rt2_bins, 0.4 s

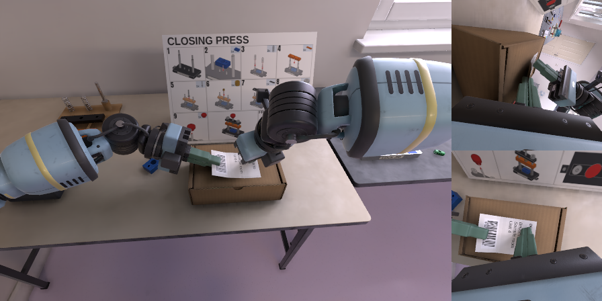R 557 -49 85, 38 18 -91, 44 -90 0, 0. L 540 38 86, -5 -94 -34, 3 -34 94, 0. Base. Camera 223 2 463, 68 2 -73, 3 -100 0

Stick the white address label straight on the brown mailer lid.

0 128 128 127 128 128 128 255 128 128 128 128 128 128 255 128 128 128
